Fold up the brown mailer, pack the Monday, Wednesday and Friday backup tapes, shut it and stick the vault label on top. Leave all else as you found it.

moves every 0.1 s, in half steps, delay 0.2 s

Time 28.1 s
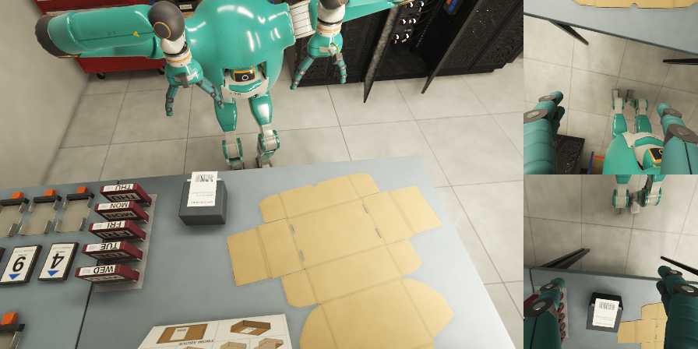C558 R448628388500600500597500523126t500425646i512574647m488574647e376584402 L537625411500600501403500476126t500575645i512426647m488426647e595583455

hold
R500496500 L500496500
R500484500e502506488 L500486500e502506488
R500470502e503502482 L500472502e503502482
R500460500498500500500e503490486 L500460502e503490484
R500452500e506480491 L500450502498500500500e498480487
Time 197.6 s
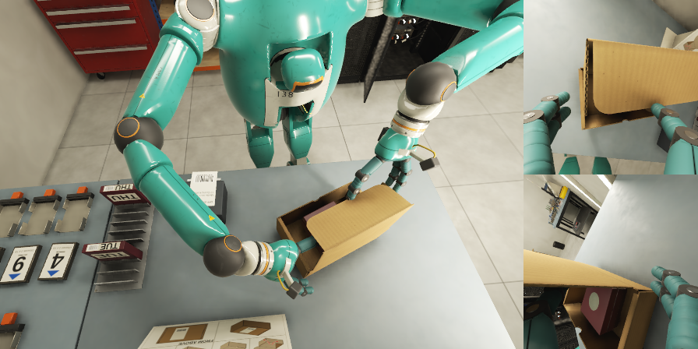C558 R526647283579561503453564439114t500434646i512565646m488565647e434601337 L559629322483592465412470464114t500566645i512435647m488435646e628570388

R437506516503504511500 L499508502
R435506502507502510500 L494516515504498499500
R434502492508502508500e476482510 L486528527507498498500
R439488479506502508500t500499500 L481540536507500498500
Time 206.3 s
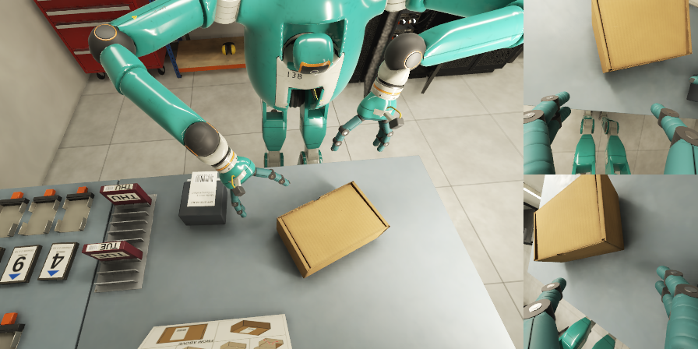C558 R495654329553583483418545464126t500426646i512573646m488573647e413583388 L559635358484596478404480480114t500566645i512435647m488435646e640569390

hold
R491486516504510496500t500503500i500496500m500496500 L499504478502496500500t500496500i500504500m500504500
R480472533507522490500t500512500i500488500m500488500 L498510454504494502500t500488500i500512500m500513500
R465454552511536485500i500488500 L497514436504492504500i500512500m500513500
R456442568515546479500t500510500i500488500m500489500 L498514426504490504500t500491500i500512500m500513500
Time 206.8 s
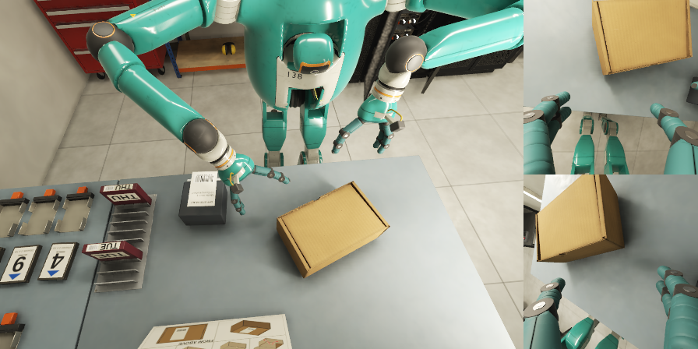C558 R494652331554582482417547470126t500427646i512571647m488572647e412582389 L559635355484597479405480478110t500564645i512437647m488437646e640569389

R450432578517552475500t500507500i500489500m500489500 L498514424504488502500t500495500i500512499m500513498
R448432579519554475500t500506500i500488500m500489500 L498516422504488502500t500496500i500512495m500513494
R446440575519556475500t500506500i500488500m500489500 L498518422504488504500t500494501i500513491m500513489
R441456565519556473500t500506499i500488500m500489500 L498516422504490504500t500492500i500514486m500513487
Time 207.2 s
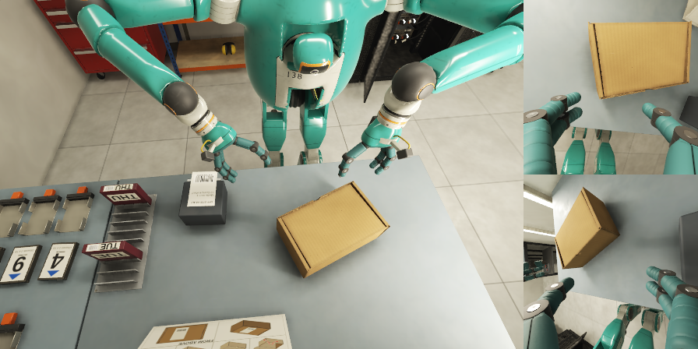C558 R484639345558576470421562504099t500440646i512556647m488557647e400572407 L559638339483597481407478470082t500553645i512453646m488454645e635573385

R431482549519556473500t500507499i500488500m500489500 L498516422504490504500t500491496i500512489m500511490
R422504534519556473500t500508500i500488500m500489500 L498516424504488504500t500491492i500510493m500510495
R417522522519554475500t500509500i500488500m500488500 L497514436504490502500t500491489i500509498m500509498
R413532514517552477500t500509500i500488500m500488500 L499510448502492502500t500488487i500506499m500506499
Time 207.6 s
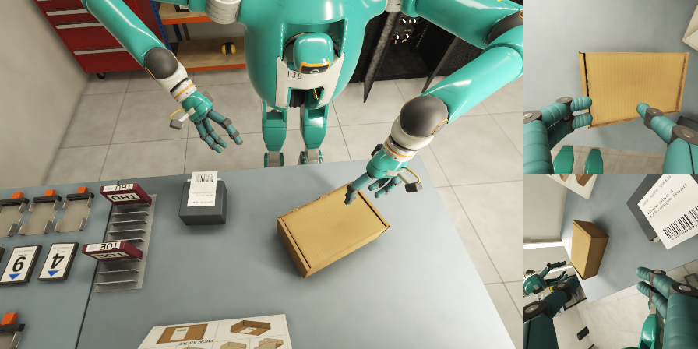C558 R470631357557570456445572542078t500448645i512541647m488544647e394560432 L558642323481597484411476462056t500544644i512470632m488470632e627578380

R415534510517550477500t500509500i500490500m500488500 L499504472t500489491i500506499m500506499
R419534508515548479500t500509500i500495500m500495500 L501502490t500492495i500506499m500505499
R434526507513540483500t500511500i500496500m500494500 Lt500494499i500505500m500504500
R450520505511530487500t500512500 Lt500495500m500503500
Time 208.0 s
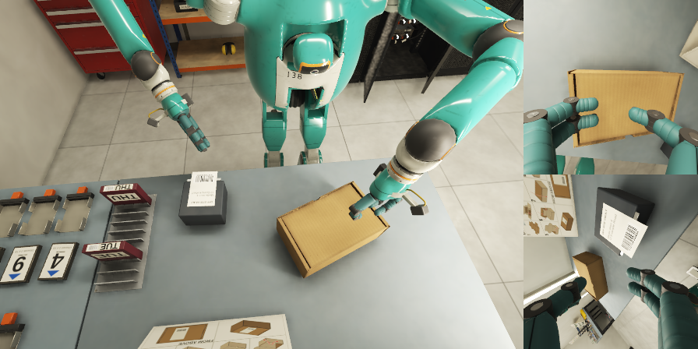C558 R452638360549567444480571567054t500458646i512529647m488530647e394555445 L558644314480597485413476457035t500530630i512478631m488478631e620581377

R474512503506516492500t500503499i500496499m500496499 Lt500492500
Rt500511497i500490497m500489497 Lt500495500
Rt500502500i500499500m500498500 Lt500495500
Rt500511498i500494499m500494499 Lt500500499i500502499m500501499
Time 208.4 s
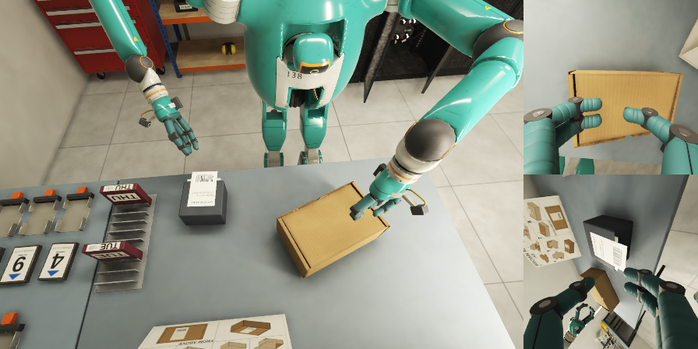C558 R443641361544566439499568573040t500468645i512525646m488526647e394556450 L558644313481597484413476458024t500523630i512482631m488482630e620581376

Rt500500501i500505501m500505501 Lt500498498i500504498m500503499
Lt500500499i500501500m500501500
Ri500505501 Lt500499501i500499501m500499501
Li500498501
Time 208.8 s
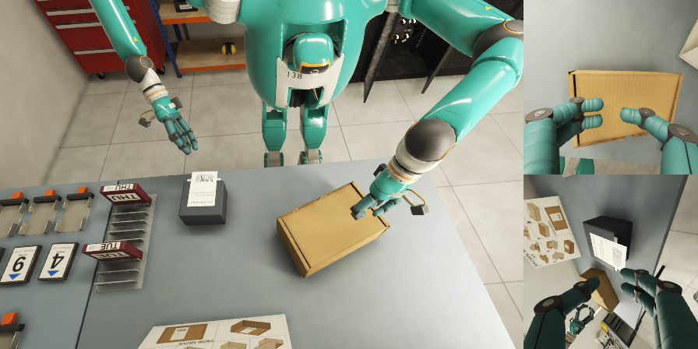C558 R443642361544566440498568573030t500475644i512522646m488522646e394556450 L558644313481597484413476458019t500520628i512484630m488483630e620581377

hold
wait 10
R504518494
R509540486
R513554481498500500500
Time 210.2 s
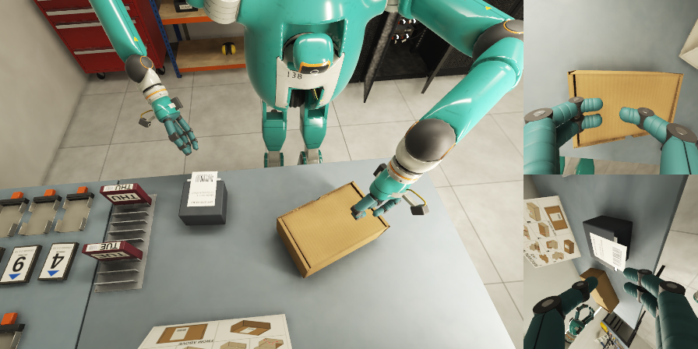C558 R443642361544566440498568573035t500473645i512525646m488526646e394556450 L558644313481597484413476458020t500519630i512482631m488482631e620581377

R515556479
R515548479
R513540479
R513530481
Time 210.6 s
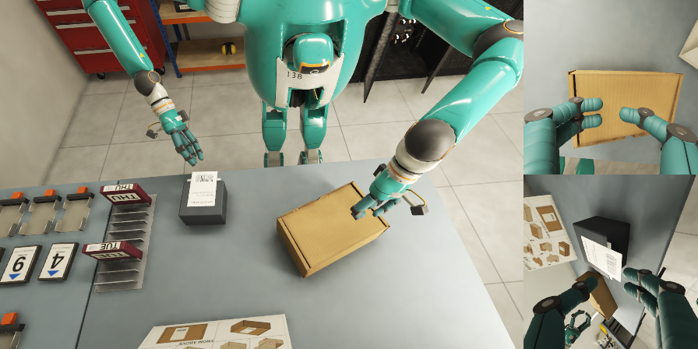C558 R445652357543566439498568573035t500473645i512525646m488526646e393561439 L558644313481597484413476458020t500519630i512482631m488482631e620581377

R511524483
R507514488
hold
hold
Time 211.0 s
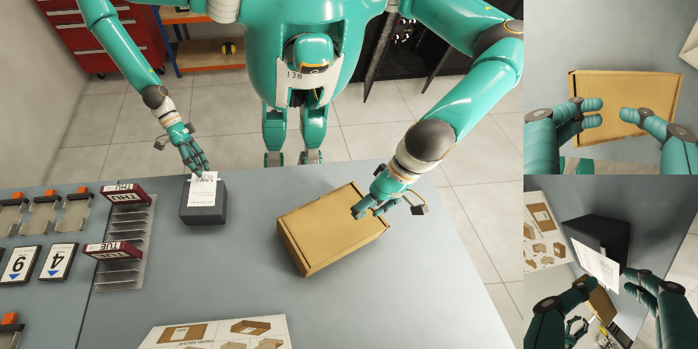C558 R449658353544566439498569573035t500473645i512525646m488526646e393564429 L558644313481597484413476458020t500519630i512482631m488482631e620581377

hold
Rt500504500i500495500m500496500
hold
Rt500504500m500496500
Rt500504500i500495500m500496500
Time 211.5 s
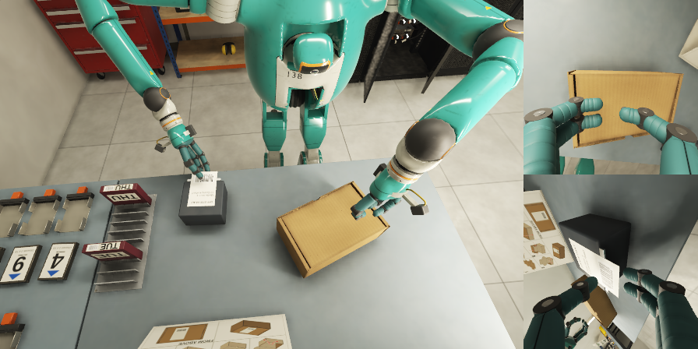C558 R449659353544566439498569573034t500474645i512525646m488525646e393565428 L558644313481597484413476458020t500519630i512482631m488482631e620581377

Rt500504500i500495500m500496500
Rt500504500i500495500m500496500
Rt500504500i500495500m500496500
Rt500504500i500495500m500496500
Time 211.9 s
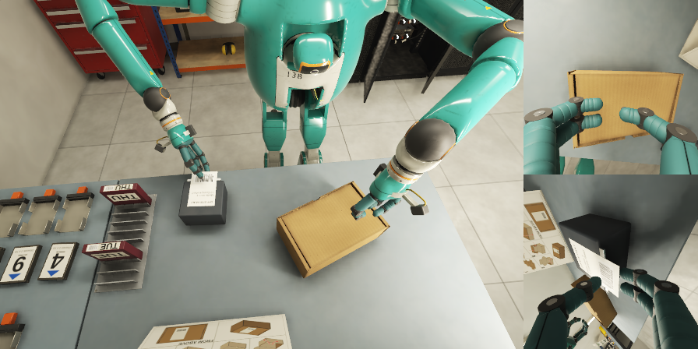C558 R449659353544566439498569573023t500479645i512519647m488520646e393565428 L558644313481597484413476458020t500519630i512482631m488482631e620581377

Rt500504500i500495500m500496500
Rt500504500i500495500m500496500
Rt500504500i500495500m500496500
Rt500504500i500495500m500496500
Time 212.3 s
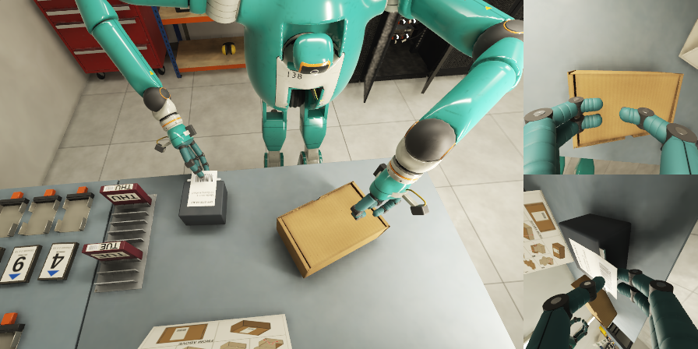C558 R449659352544566439498569573013t500484645i512513647m488516646e393565428 L558644313481597484413476458020t500519630i512482631m488482631e620581377

Rt500504500i500495500m500495500
Rt500504500i500495500m500495500
Rt500502500m500495500
Ri500499499m500499499
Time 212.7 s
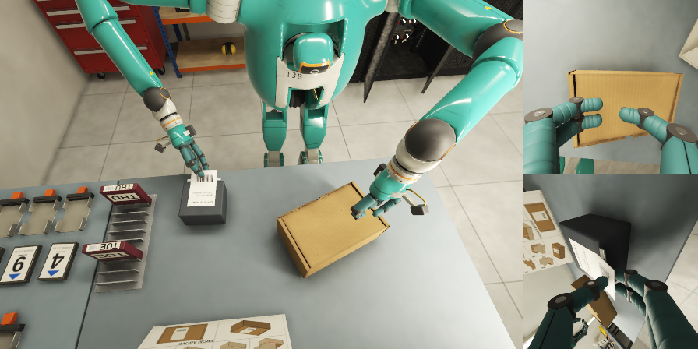C558 R449659352544566439498569573004t500488645i512508647m488511647e393565428 L558644313481597484413476458020t500519630i512482631m488482631e620581377

Rt500504498i500498498m500497498
Rt500506497i500497498m500496497
Rm500496498
Ri500497499m500495498
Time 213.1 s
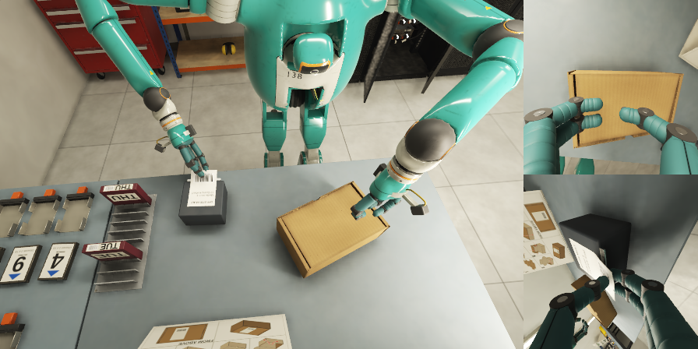C558 R449659352544566439498569573000t500489645i512504646m488510647e393565428 L558644313481597484413476458020t500519630i512482631m488482631e620581377

Re498506504
hold
Re495508510 Le500498500
hold
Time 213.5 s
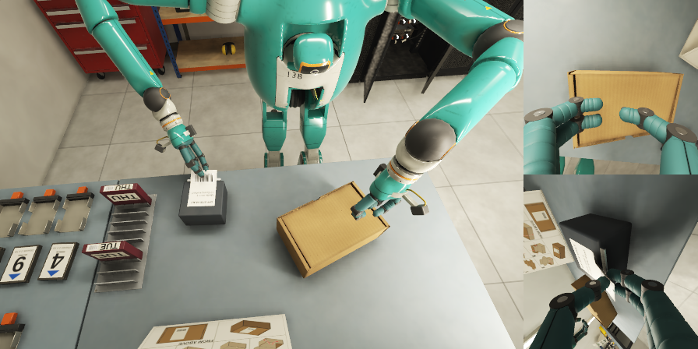C558 R449659352544566439498569573000t500490645i512503645m488509646e393565428 L558644313481597484413476458020t500519630i512482631m488482631e620581377

Re498506508
hold
Re498508508 Le500500500
hold
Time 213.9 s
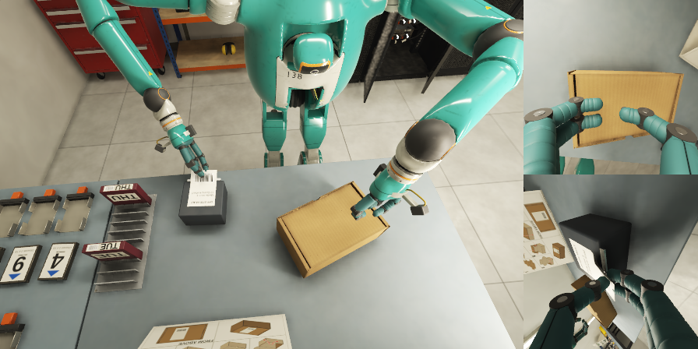C558 R449659352544566439498569573000t500490645i512503645m488509646e392567429 L558644313481597484413476458020t500519630i512482631m488482631e620580377

hold
Re498506506 Le500498500
R500500500500502500500
Re498506508
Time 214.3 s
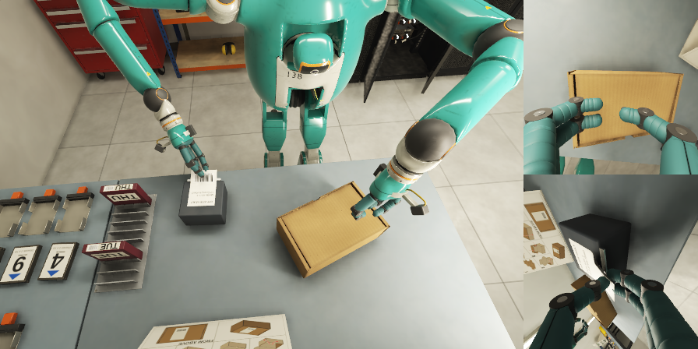C558 R449659352544566439498569573000t500490645i512503645m488509646e392568430 L558644313481597484413476458020t500519630i512482631m488482631e620580377

Le500504500
R500500502e498508508 Le502506498
R500494500
R500478496
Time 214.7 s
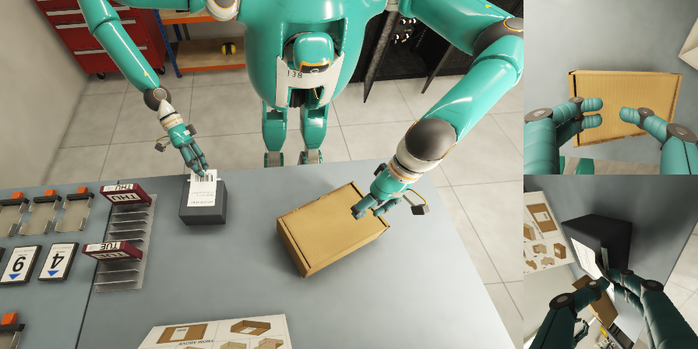C558 R449659352543566438498569572000t500491644i512503645m488508646e392569432 L558643313480597484413475458020t500519630i512482631m488482631e620580377

R500472492
R500470492t500503499m500499500 L500502502
R500470492t500502500m500500501
R500472492
